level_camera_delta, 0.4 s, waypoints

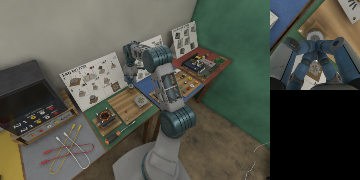R -32 643 660, 0 100 0, -77 0 -63, 1, tips 0 -10 157, 10 0 158, 0 11 158, -10 0 157. Base. Camera 1563, 0 75 66, 100 0 0

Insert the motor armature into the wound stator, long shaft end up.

R500477500500500500499t500523485i465500474m500466474r533500475 B500500500
